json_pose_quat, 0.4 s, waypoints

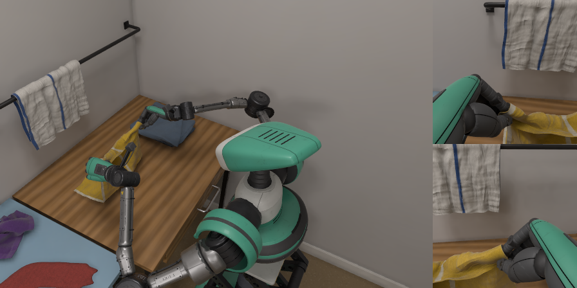R 623 -87 1101, 40 55 -73, 91 -31 26, 0, tips 14 43 123, 21 51 126, 2 46 125, -13 47 121, -27 49 109. L 601 160 1098, 50 -50 -71, -85 -45 -29, 0, tips 13 -44 124, 22 -50 126, 3 -48 126, -12 -47 122, -28 -49 109. Base. Camera -85 669 1952, 31 -67 -67, -87 -49 9
{"right": {"position": [0.623, -0.087, 1.101], "rotation": [0.100, -0.729, -0.577, -0.353], "gripper": 0.000, "thumb": [0.014, 0.043, 0.123], "index": [0.021, 0.051, 0.126], "middle": [0.002, 0.046, 0.125], "ring": [-0.013, 0.047, 0.121], "little": [-0.027, 0.049, 0.109]}, "left": {"position": [0.601, 0.160, 1.098], "rotation": [0.069, 0.764, -0.522, 0.374], "gripper": 0.000, "thumb": [0.013, -0.044, 0.124], "index": [0.022, -0.050, 0.126], "middle": [0.003, -0.048, 0.126], "ring": [-0.012, -0.047, 0.122], "little": [-0.028, -0.049, 0.109]}, "base": [0.000, 0.000, 0.000]}

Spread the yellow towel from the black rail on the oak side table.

{"right": {"position": [0.589, -0.090, 1.068], "rotation": [0.071, -0.720, -0.621, -0.302], "thumb": [0.019, 0.075, 0.106], "index": [0.019, 0.031, 0.116], "middle": [0.005, 0.038, 0.120]}, "left": {"position": [0.567, 0.157, 1.066], "rotation": [0.041, 0.757, -0.568, 0.321], "thumb": [0.020, -0.078, 0.105], "index": [0.019, -0.030, 0.116], "middle": [0.005, -0.037, 0.120]}}
